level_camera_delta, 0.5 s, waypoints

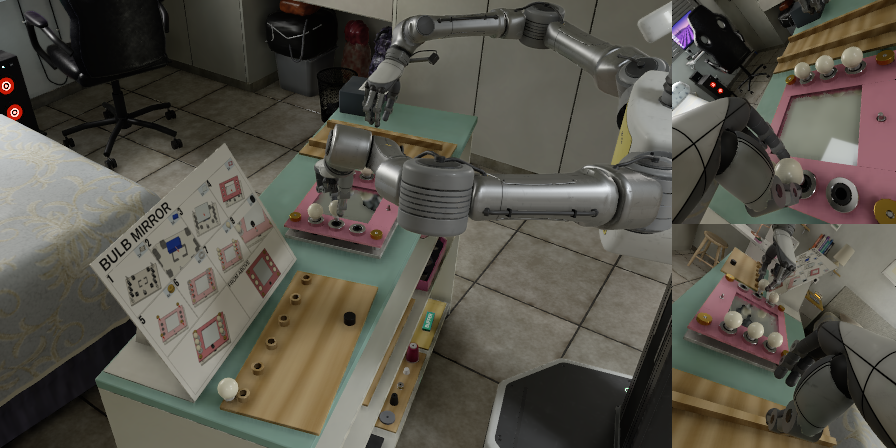R 112 793 1568, -11 98 -13, -61 -17 -77, 36, tips 14 25 134, 26 77 136, 6 76 135, -11 44 71. L -2 821 1210, 0 100 0, 33 0 -94, 17, tips 15 -26 134, 17 -70 135, 7 -49 68, -11 -46 60. Base. Camera 1740, 0 59 81, 100 1 0

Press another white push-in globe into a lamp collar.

R500500500500500500501t500499500m500501501r500500500 L499510498500500500485t503475492i504525491m500500500r500501501 B500500500
